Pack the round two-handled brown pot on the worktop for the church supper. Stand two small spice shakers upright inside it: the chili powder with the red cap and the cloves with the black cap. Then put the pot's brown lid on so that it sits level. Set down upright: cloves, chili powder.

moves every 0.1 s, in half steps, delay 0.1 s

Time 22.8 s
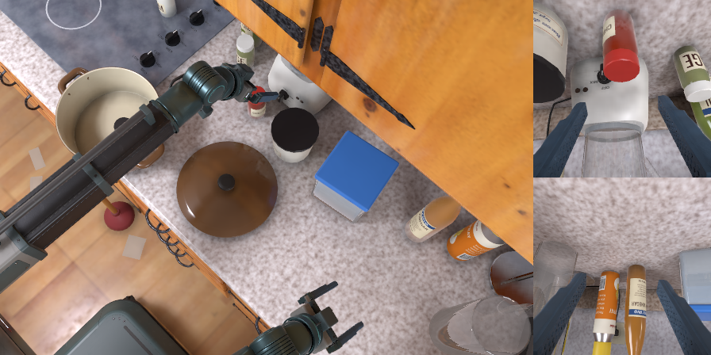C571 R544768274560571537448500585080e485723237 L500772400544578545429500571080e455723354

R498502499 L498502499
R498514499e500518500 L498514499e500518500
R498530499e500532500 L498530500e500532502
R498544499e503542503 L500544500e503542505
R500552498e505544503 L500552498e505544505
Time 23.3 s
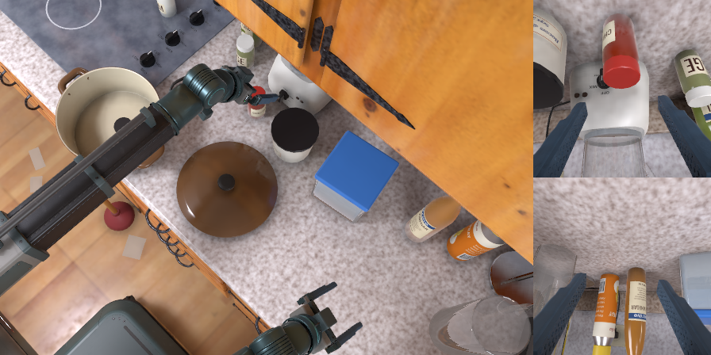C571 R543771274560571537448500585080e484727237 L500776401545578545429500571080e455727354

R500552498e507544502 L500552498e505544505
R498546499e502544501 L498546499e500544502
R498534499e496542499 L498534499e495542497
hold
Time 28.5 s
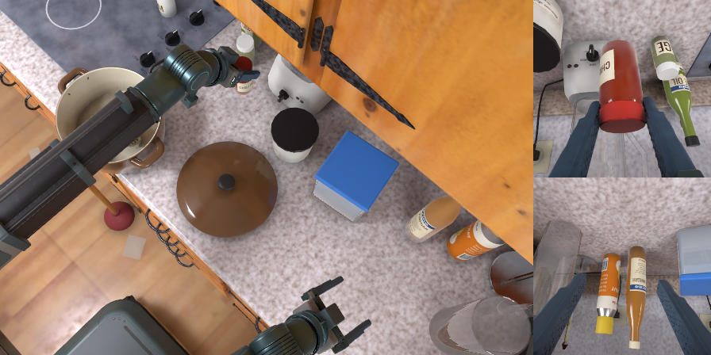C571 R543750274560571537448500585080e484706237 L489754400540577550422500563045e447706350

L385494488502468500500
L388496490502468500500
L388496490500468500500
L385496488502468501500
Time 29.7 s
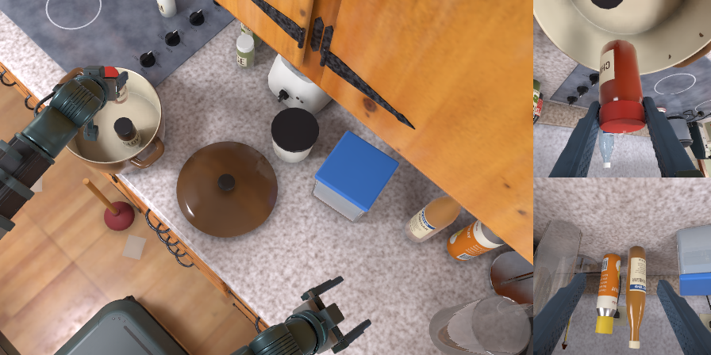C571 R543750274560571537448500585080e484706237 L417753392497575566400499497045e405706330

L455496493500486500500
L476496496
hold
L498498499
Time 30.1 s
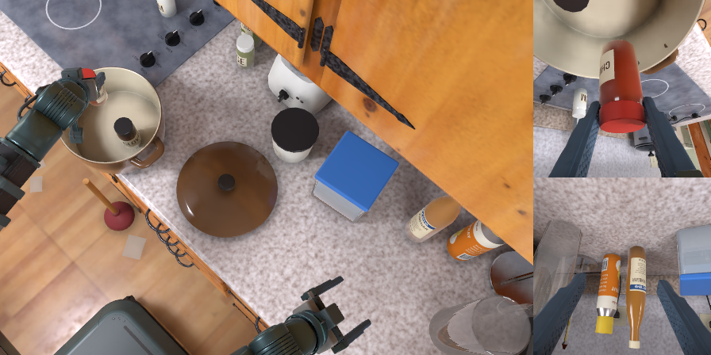C571 R543750274560571537448500585080e484706237 L407753391490575566401499486045e400706328

hold
hold
R500504498e500508500 L500504498e501508498
R500518498e500522500 L500518498e501522498
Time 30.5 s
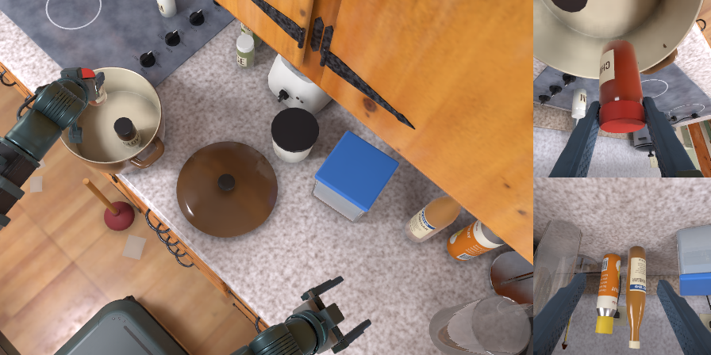C571 R543750274560571537448500585080e484706237 L407753391490575565401499487045e400706329

R500534498e500536500 L500532498e500536500
R498546500e502542501 L500544498e500542502
R498554500e505544505 L500554498e500544506
R500552498e505544503 L498552499e500544506
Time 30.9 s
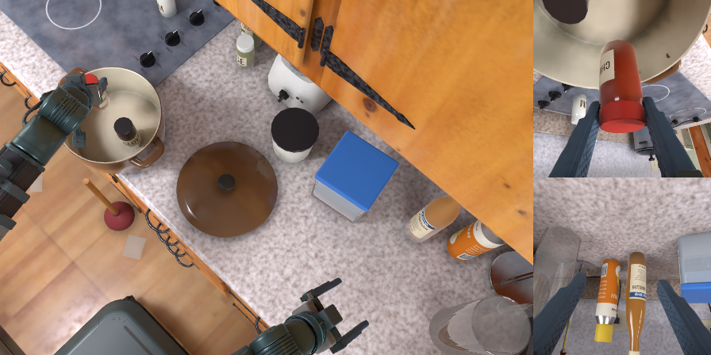C571 R543757274560571537448500585080e485712237 L407760391490575565401499487045e400712329

R500548498e502544501 L498548499e500544502
R498548499e500544500 L500548498e500544500
R498548499e500544500 L500548498e500544502
R500548498e502544500 L500548498e500544500
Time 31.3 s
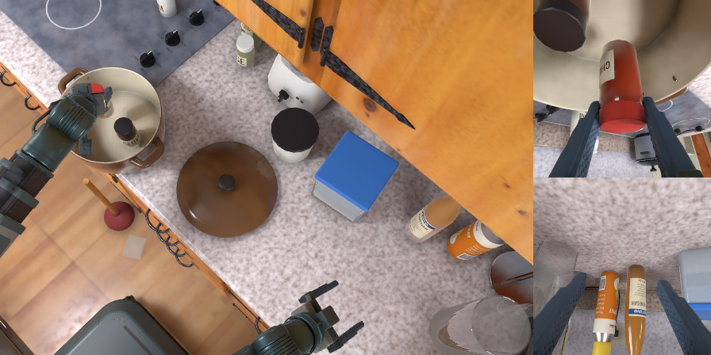C571 R544768274559572536448500585080e485722238 L407770391490576564401499487045e400722329

R500548498e500544500 L498546499e500544500
R498546499e500544500 L498546499e500544500
R498540499e495544497 L500540498e501544496
R500526498e495536497 L500526498e500536494
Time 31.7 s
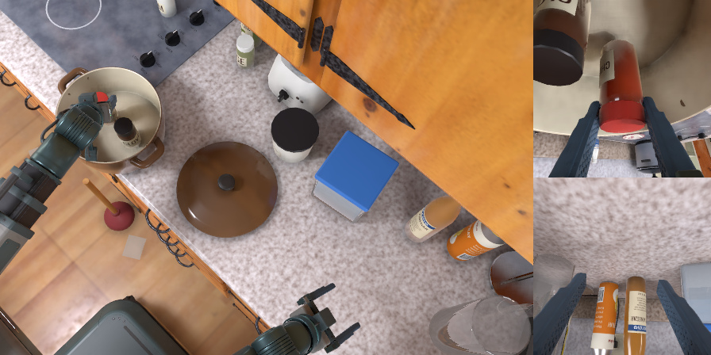C571 R544777274559572536448500585080e485732238 L407780391490576564401499487045e400732329

R500510498e498516499 L500510498e501516496
hold
hold
hold
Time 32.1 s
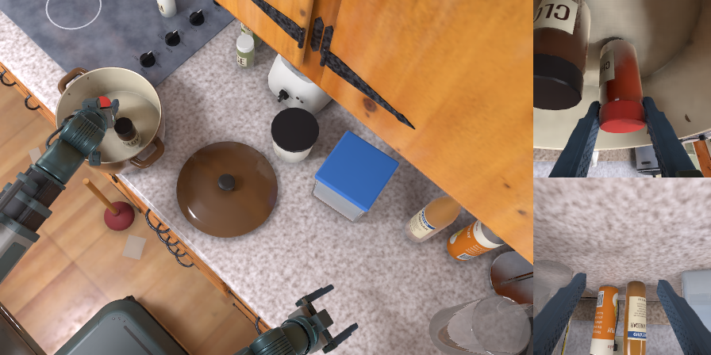C571 R544781274560571537448500585080e485737237 L407784391490575565401499487045e400737329

R498500499 L498498499
L498500499
R500502498 L498502499
R500504498 L500504498
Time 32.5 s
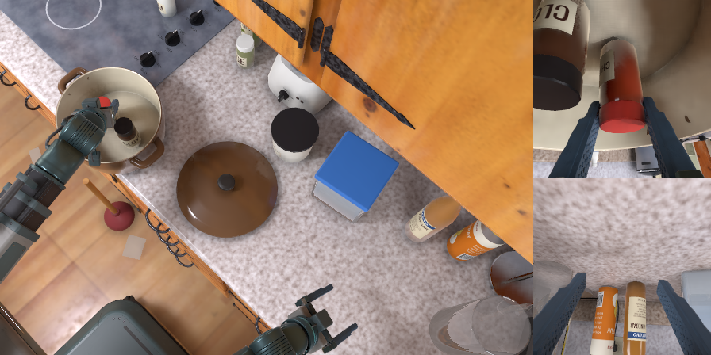C571 R543782274560571537448500585080e484737237 L407784391490575565401499487045e400737329

R500506498 L500506498
R498506499 L500506498
R498506499 L498506499
R500496500e500498500 L500496498e500498500
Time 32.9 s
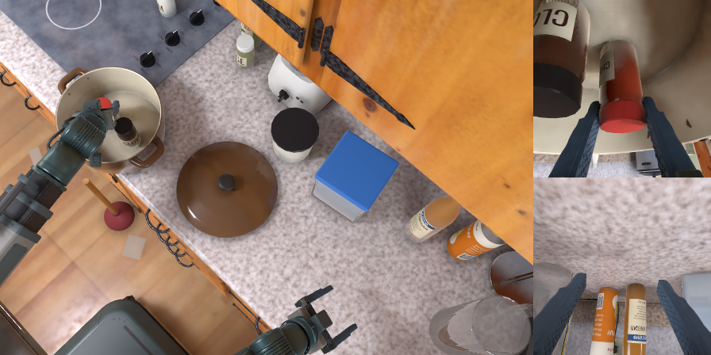C571 R543783274560571537448500585080e484739237 L407786391490575566401499487045e400739328

hold
hold
hold
hold
L498498499500500500515
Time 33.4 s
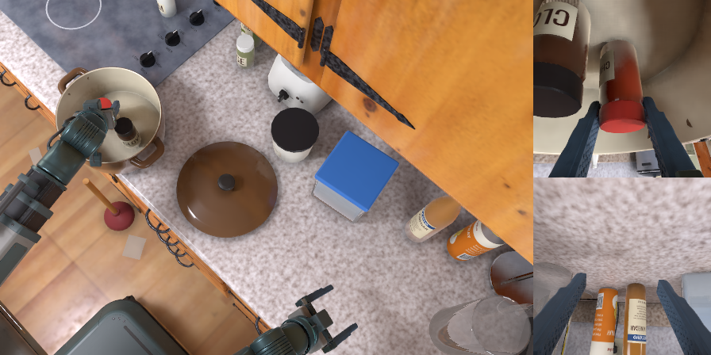C571 R544783274560571537448500585080e485738237 L407785391490575565401499487045e400738329

hold
hold
hold
hold
hold
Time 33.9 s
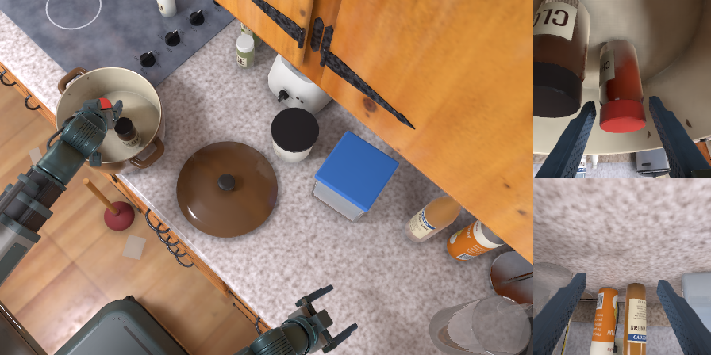C571 R544783274560571537448500585080e485738237 L407786391490575565401499487060e400738329

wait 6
R498496499 L500496500
R498486499e500490498 L500486500e500490500
R498470499e500472500 L500470498e500472500
R500454498e498460499 L500454498e499460496
R500444498e497456497 L500446498e501456496
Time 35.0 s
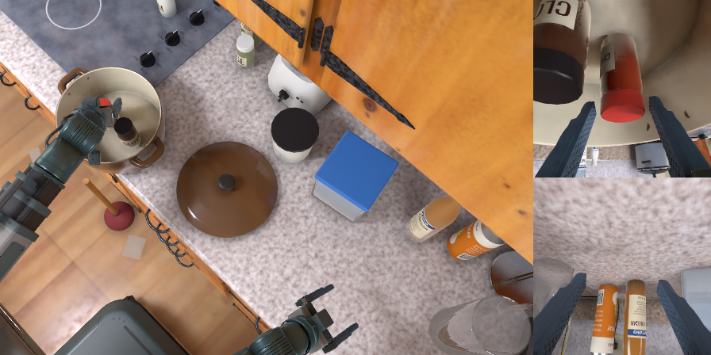C571 R543779274560571537448500585080e484736237 L407782391490575565401499487060e400736329

R500444498e495456497 L498444499e499456494
R498450499e498456499 L498450499e500456498
R498462499e502462501 L500462498e499462504
hold
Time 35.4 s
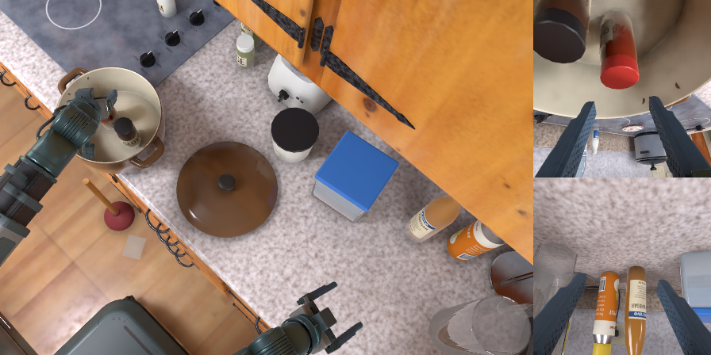C571 R543768274561570537448500585080e484725237 L407771391490575566401498487060e400725328

hold
hold
hold
L498496499
L501496498500502500510
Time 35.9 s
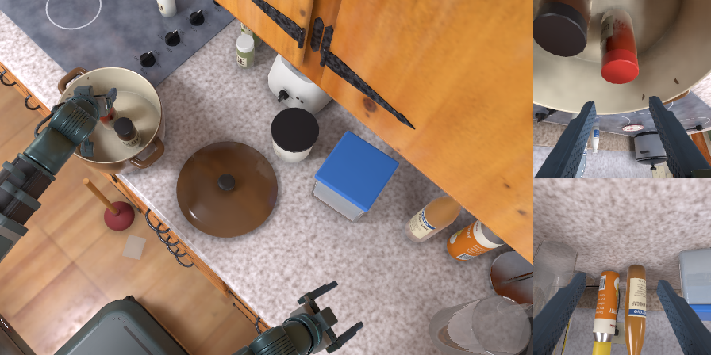C571 R543768274560571537448500585080e484723237 L407770391490575565401499487060e400723329

L521498486500510500500
L544498472498518499500
L568500460498528499500
L582500450498534499500
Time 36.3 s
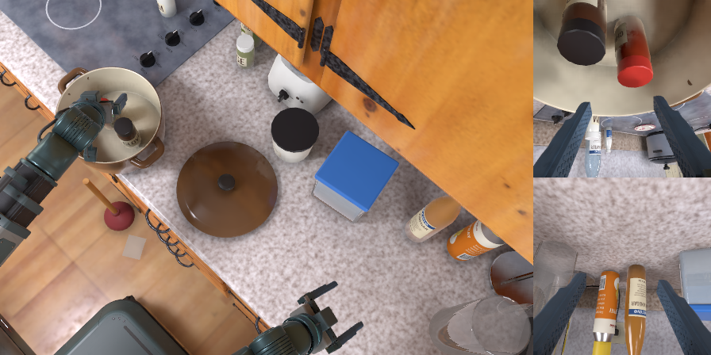C571 R543768274560571537448500585080e484723237 L414770387497575566400499496070e402723326

L587500447498536499500
L589500446498538500500
L589502446498538500500
L589502446496538499500
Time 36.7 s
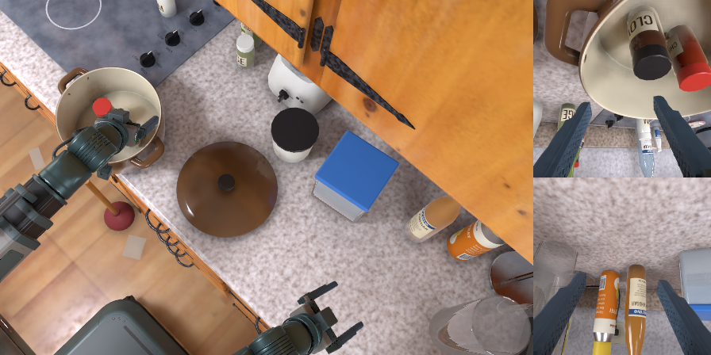C571 R543768274560571537448500585080e484723237 L434771376514576563403498524070e408723318

L587502447496538499500
L589500446498538499500
L587500445498536500500
L585502445496536501500
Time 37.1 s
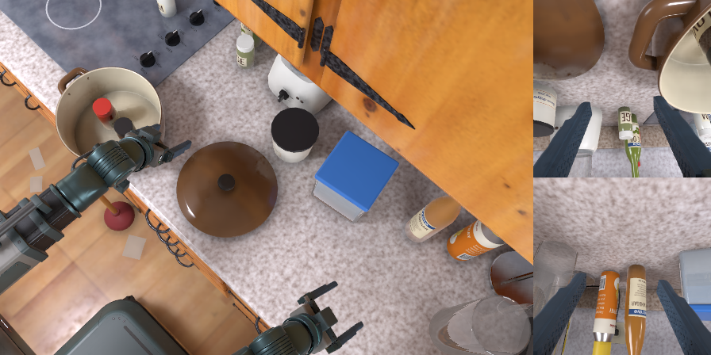C571 R543768274560571537448500585080e484723237 L453772365531578555413499550070e415723313

L587502445496538501500
L585500445498538500500
L574498450498532499500
L562498459498526499500
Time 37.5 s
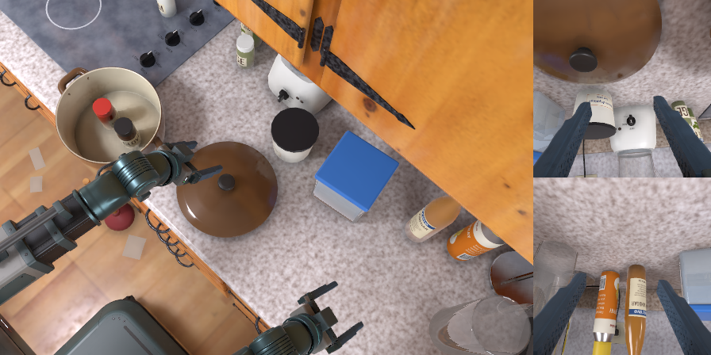C571 R544768274560571537448500585080e484723237 L473773353544579543430499572070e425723310

L546498470498522500500
L531498477498516500500
L515498486
hold
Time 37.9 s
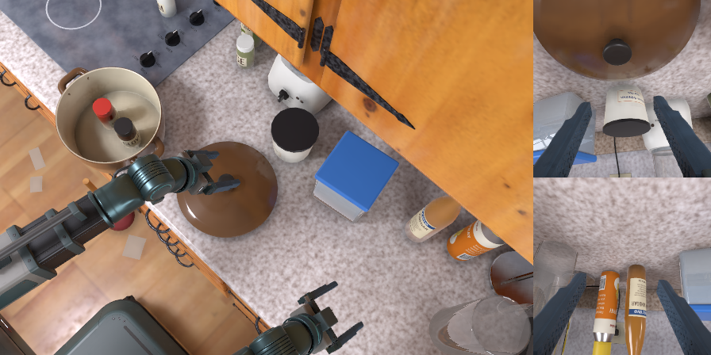C571 R544768274560571537448500585080e484723237 L482773347549579536441500581070e431723309

hold
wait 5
R500500498 L498500500
R500512498e500516500 L498512500e500516502
R498530500e500532500 L498530499e500532502
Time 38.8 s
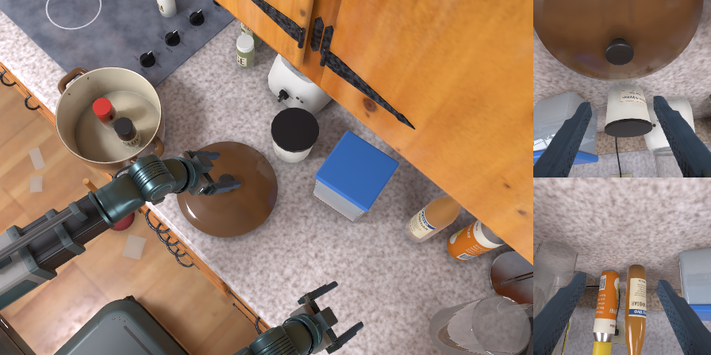C571 R544768274560571537448500585080e485723237 L482773347549579536441500581070e431723309

R498546500e502542501 L500546498e502542501
R498554499e505544503 L500554500e507544504
R498552499e505544503 L498554500e505544505
R498550499e502544501 L498550499e502544501
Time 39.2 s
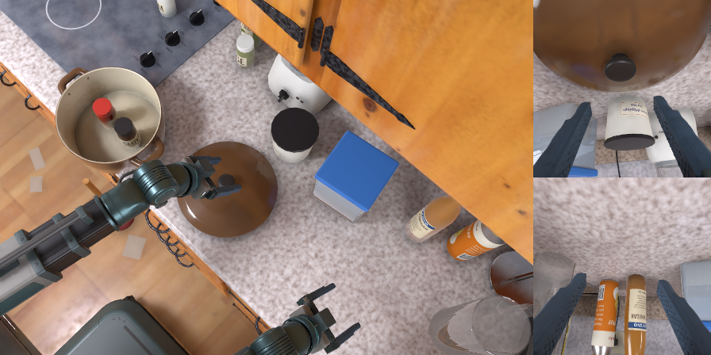C571 R544777274560572536448500585080e485732238 L482782347548580535441500581070e432732310

R498548499e502544501 L498548499e500544500
R500544500e500544500 L498546499e500544500
R500534500e495544497 L498536499e495544497
R498520499e495528497 L498520499e495528497
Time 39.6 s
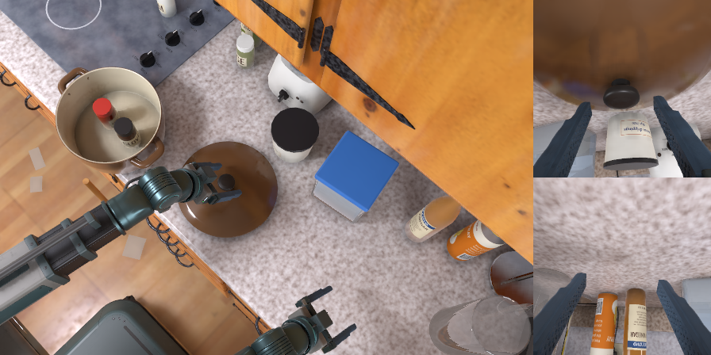C571 R544787274559572536448500585080e485742238 L482792347548580535441500581070e432742310

hold
hold
hold
hold
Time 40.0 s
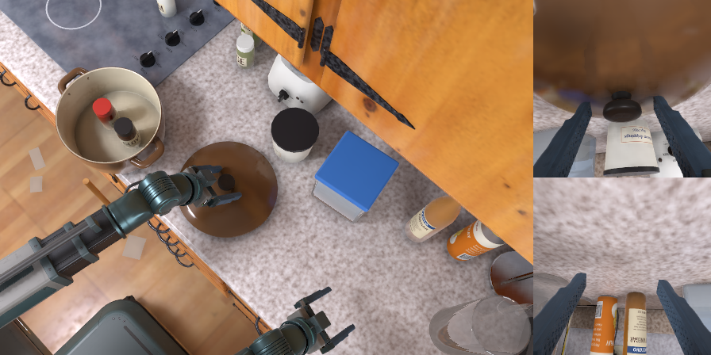C571 R544790274560571537448500585080e484745237 L482795347549579536441500581070e431745309

L502498500500502500460
L504498499500502500460
L502498500500500500460
hold
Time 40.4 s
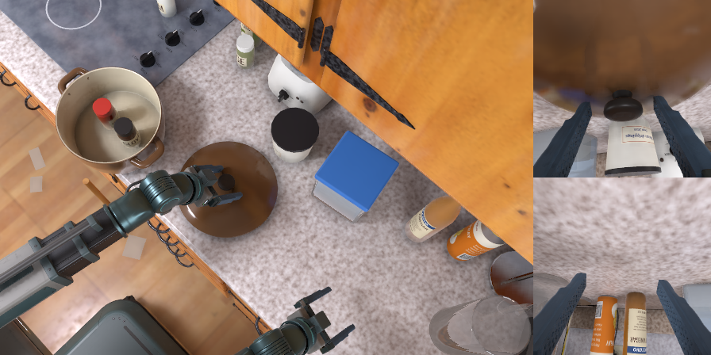C571 R544790274560571537448500585080e484745237 L483795347549580535442500581067e431745310

L498496499500500500460
L498496499500500500460
L498496499500500500490
L498496499500500500490
L498496499500500500490
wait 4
R498494499 L498494499
R498484499e500486500 L498484499e500486498
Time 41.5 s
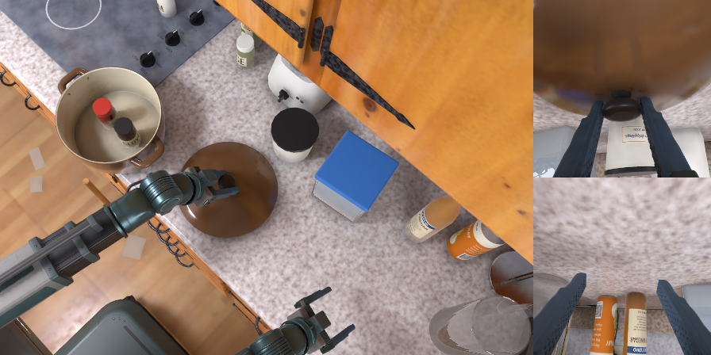C571 R544790274560571537448500585080e484745237 L483795347549580535442500581040e432745310

R498468499e500472500 L498468499e500472498
R498454499e500460500 L497452497e497460497
R498444499e498456499 L495436495e490456492
R498438499e495454497 L495432497e487454491
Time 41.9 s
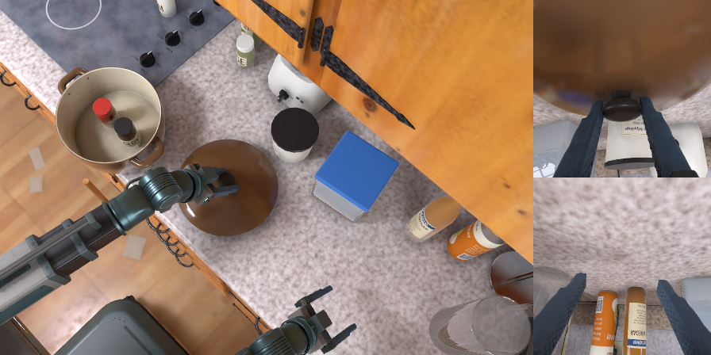C571 R544784274560571537448500585080e484740237 L483790347549580535441500581040e432740310

R498442499e495456497 L497436497e492456494
R498444499e500456498 L498440499e497456497
R500446498e500456500 L498440499e498456499
R498446499e500456500 L498442499e498456499
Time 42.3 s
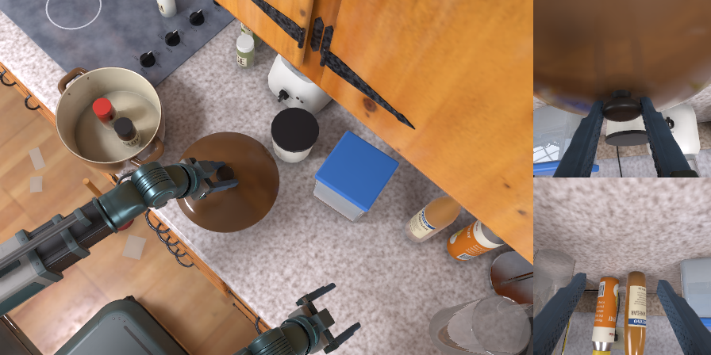C571 R544773274561569538448500585080e484730237 L483779347551578536442500581040e430730309

R498444499e500456500 L497440497e497456497
R498446499e500456500 L497440497e497456497
R498448499e500456500 L495442497e498456499
R498452499e502456501 L495448497e500456502
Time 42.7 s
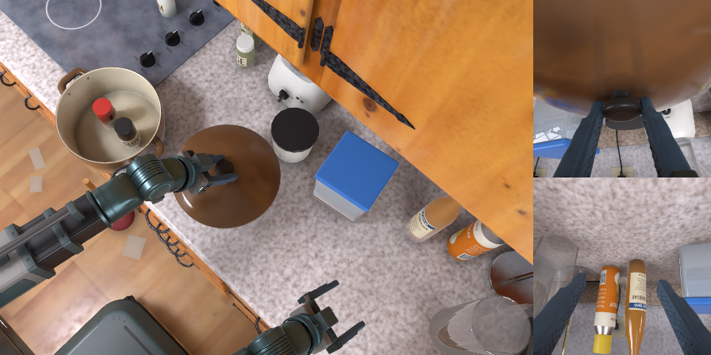C571 R544763274561569538448500585080e484720237 L483769347551578537441500581040e430720309

R498464499e505462503 L496460499e505462503
Re505480503 L498476499499500502500e507480504
Le502498501
hold
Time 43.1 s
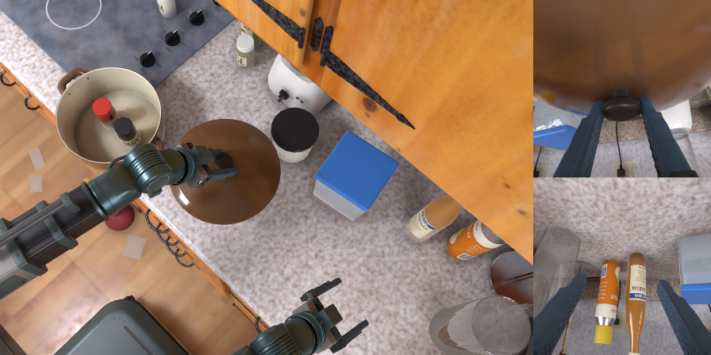C571 R544756274560571537448500585080e485712237 L483762347549580535441500581040e431712309

hold
R497496497
L495492497
L479492505502498500500
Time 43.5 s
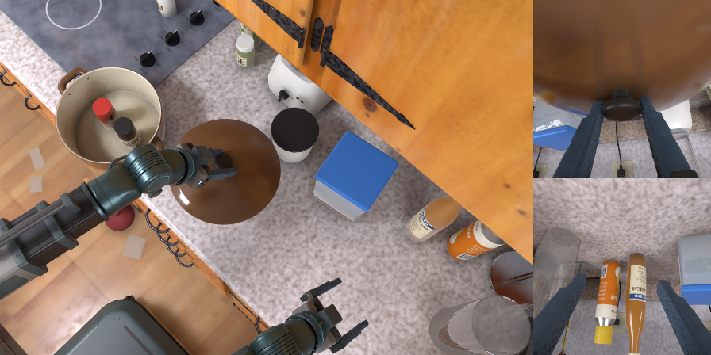C571 R544757274560571537448500585080e485712237 L483762347549579535441500581040e431712309

L457492517502496500500
L432492532500494500500
L415494540500492502500
L408494544502490501500
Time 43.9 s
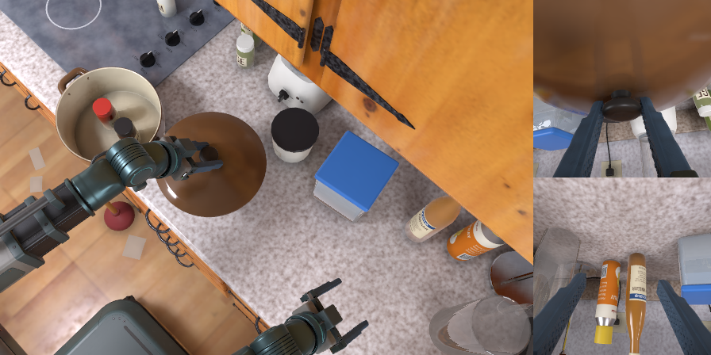C571 R544757274560571537448500585080e485712237 L472762352548579538439500579040e425712311

L408492544502490501500
L410492544502490501500
L410494544502490501500
L410492542502490501500
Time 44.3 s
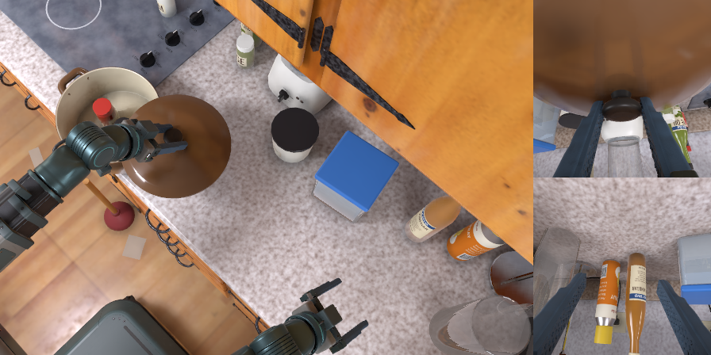C571 R544757274560571537448500585080e485712237 L453762362545579542433498575040e410712316

L410492542502490501500
L412494543500490500500
L410494544500490502500
L417492540502492501500
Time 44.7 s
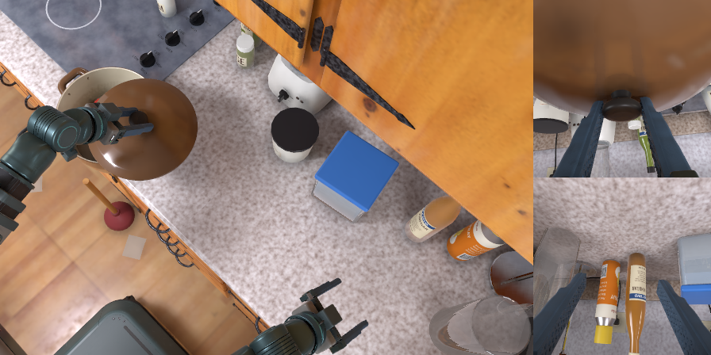C571 R544757274560571537448500585080e485712237 L433761372542579546428498570040e396712321

L428492533502492501500
L441494526
L454494520500494502500
L466494513
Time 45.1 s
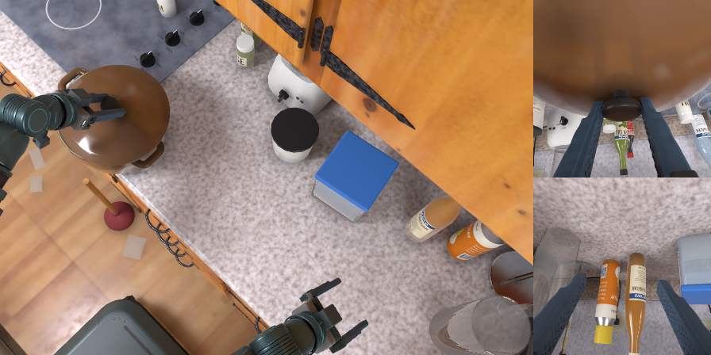C571 R543757274560571537448500585080e485712237 L419761380539578549425496566040e385712325

L477492506
L484492502500498500500
L490492501
hold
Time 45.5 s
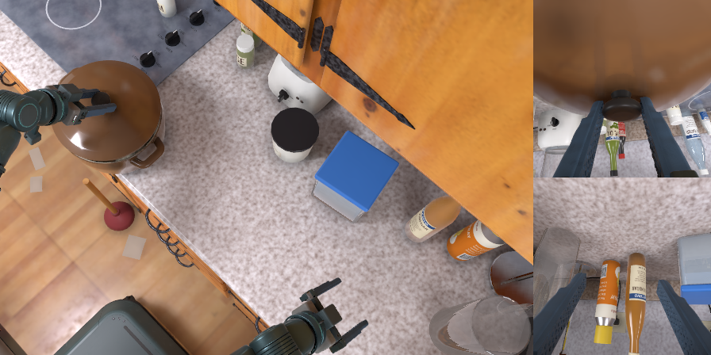C571 R543757274560571537448500585080e485712237 L414761382537578550424496564040e382712327

hold
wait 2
L497496497
R500500498
R500502498e500506500 L497498497e497506497
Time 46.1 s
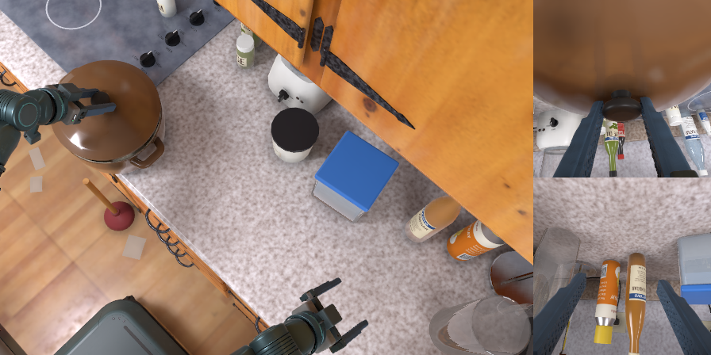C571 R544757274560571537448500585080e485712237 L414761382537579549424496564040e382712327

R499504496e498508499 L499500494e500508500
R497504497e498510499 L499500494e500510500
R497504497e498510499 L497500497e497510497
R499506496e498512499 L497502497e497512497
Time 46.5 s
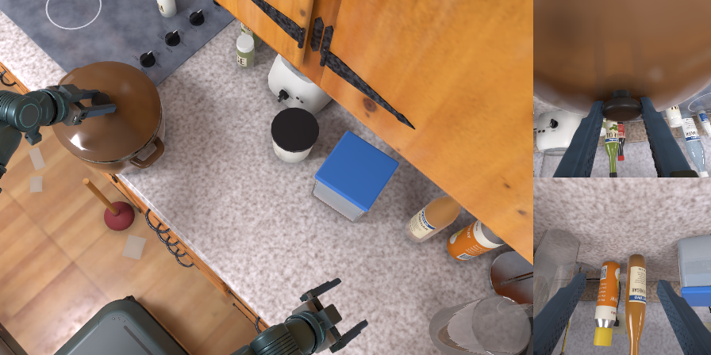C571 R544758274560571537448500585080e485713237 L414762382537579549424496564040e382713327

R499508496e500512498 L497504497e497512495
R500508498e500512500 L499502494e500512500
R498508499e498512500 L499504494e497512497
R498510499e498514500 L497504497e497514495
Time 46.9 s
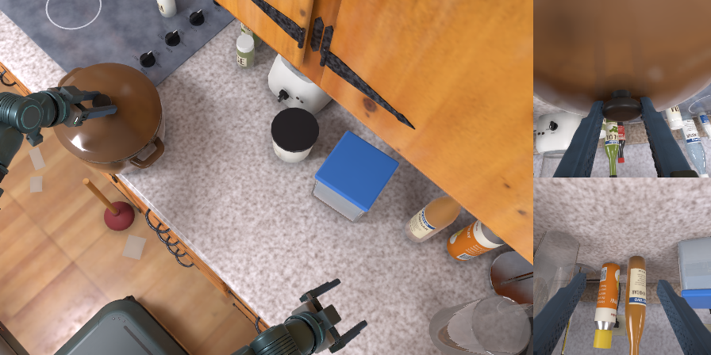C571 R544759274560571537448500585080e485715237 L414764382537579549424496564040e382715327

R499510496e500514500 L497504497e497514497
R499508496e500512498 L497504497e497512497
R499508496e500512498 L499504496e497512497
R500508498e498512500 L499504496e497512497
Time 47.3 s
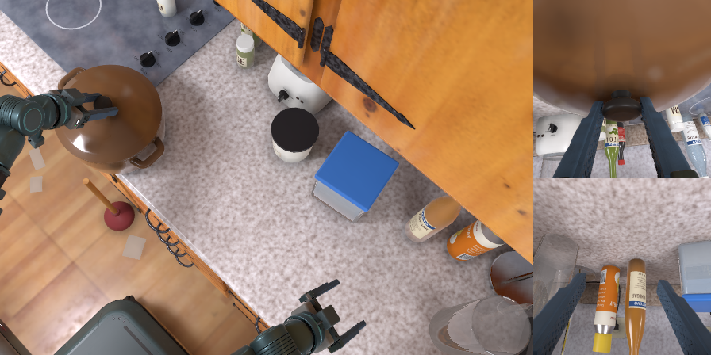C571 R544762274560571537448500585080e485717237 L414767382537578550424496564040e382717327

R500506498e498512500 L499502496e500512500
R497506497e498510499 L497502495e497510495
R497506497e498512499 L497502495e500512500
R500496498500500500500e500498500 L497490497500500500500e502498501
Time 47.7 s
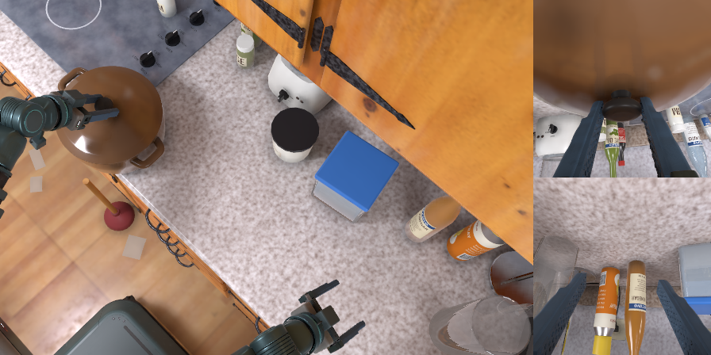C571 R543764274560571537448500585080e485719237 L414768382538578550424496564040e382719327

Re502496501 Le502496501
L500492498
hold
hold
L499500496500500500526
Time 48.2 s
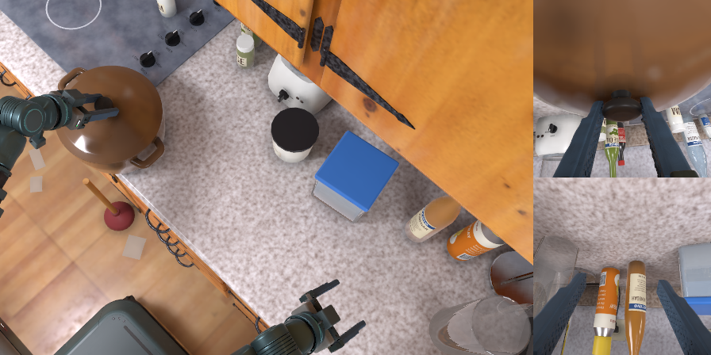C571 R544763274560571536448500585080e485718238 L414768382538578550424496564040e382718327

hold
hold
hold
hold
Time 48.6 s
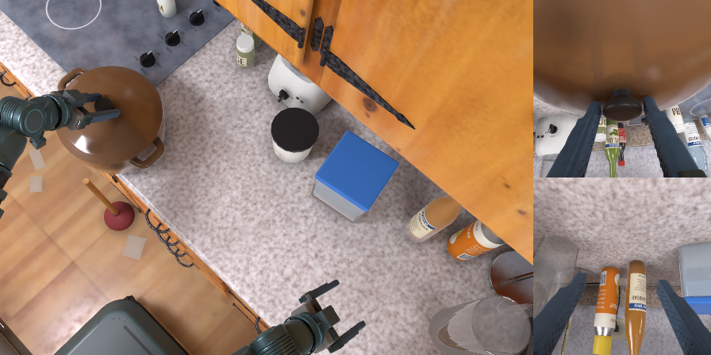C571 R544763274560571537448500585080e485719237 L414768382538578550424496564055e382719327

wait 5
L500498498
hold
hold
R498496499 L500496498
R498488499e500490500 L500488498e502490500
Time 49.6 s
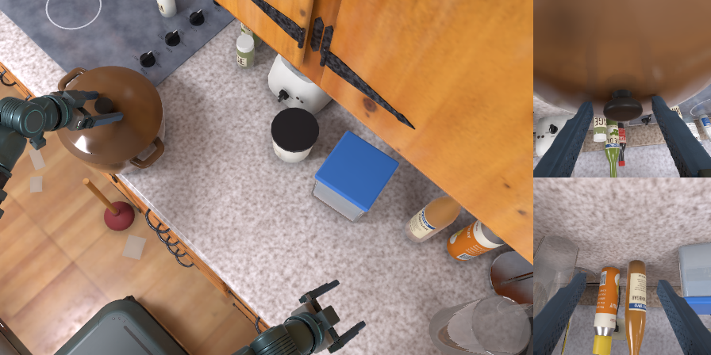C571 R544763274560571537448500585080e485719237 L414768382538578550424496564066e382719327

R500472498e500474500 L500474498e502474501
R500456498e500462498 L500456498e500462500
R500446498e495456497 L498446499e497456497
R498438499e493456496 L498440499e497456495
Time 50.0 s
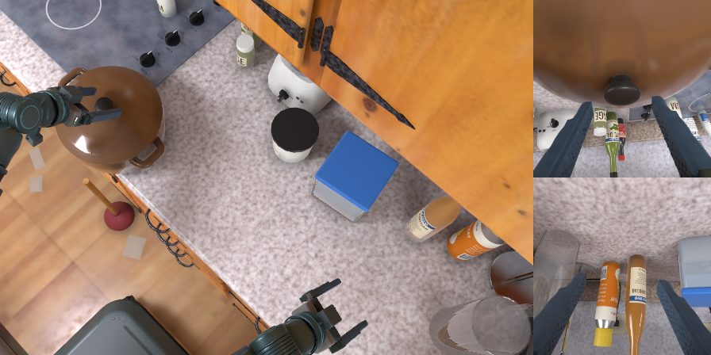C571 R544757274560571537448500585080e485714237 L415762382538578550424496564066e382714327

R498442499e495456497 L500444500e497456497
R500448498e500456500 L500448500e500456500
R500452500e502456501 L500452498e500456502
R500464498e505460503 L498464499e503460505
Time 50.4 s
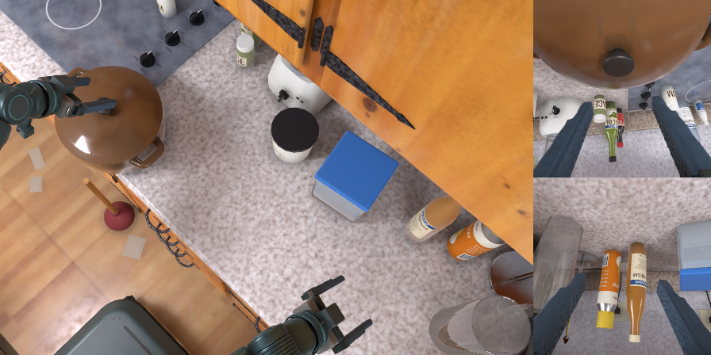C571 R544746274561570537448500585080e484704237 L415751382538577550424496564066e382704327

R498482499e504480501 L498480499e503480505
hold
L500500498
R500498498
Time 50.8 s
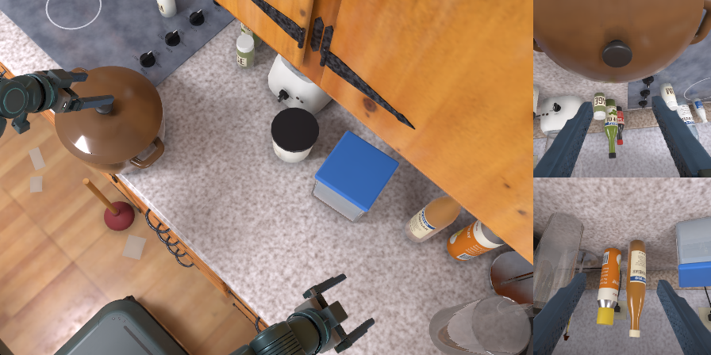C571 R544743274560571537448500585080e485698237 L414748382538578550424496564066e382698327

hold
hold
hold
hold
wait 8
